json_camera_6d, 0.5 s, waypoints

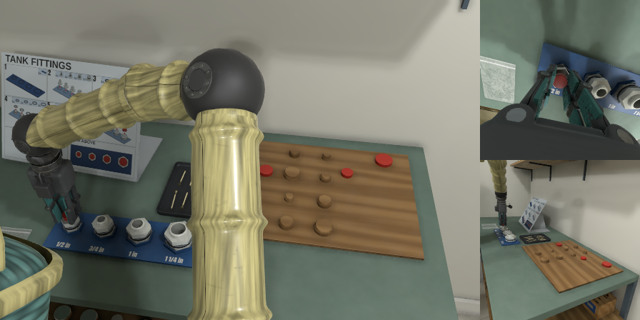R -408 120 1063, 1 74 67, 99 9 -12, 23. Base. Camera 869, -1 -74 -67
{"arm": {"position": [-0.408, 0.120, 1.063], "rotation": [0.151, -0.665, 0.731, 0.988, 0.092, -0.120], "gripper": 0.023}, "base": [0.000, 0.000, 0.000]}

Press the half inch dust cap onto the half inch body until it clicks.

{"arm": {"position": [-0.408, 0.128, 1.071], "rotation": [0.150, -0.666, 0.731, 0.989, 0.092, -0.119], "gripper": 0.014}, "base": [0.000, 0.000, 0.000]}
